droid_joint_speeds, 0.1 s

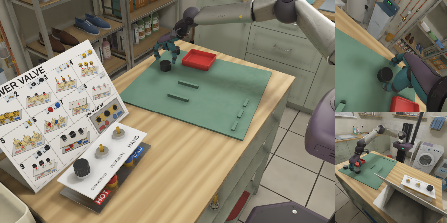R joints 31 80 59 48 114 -38 -172, 801 -93 922, 0 0 -100, 100 9 0, 64, tips 15 7 124, 24 86 125, 7 86 125, -10 40 66, -21 39 59. Torso joints 743. Base. Camera 117 830 1577, 45 -62 -64, -81 -59 0

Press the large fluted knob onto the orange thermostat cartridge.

[-0.01, 0.09, -0.03, -0.02, -0.04, 0.08, 0.01, 0.33, 0.000, 0.000, 0.000, 0.000, 0.000, 0.000, 0.000, 0.000, 0.000, 0.000, 0.000, 0.000, 0.000, 0.000, 0.000, 0.000, 0.000, 0.000, 0.00]
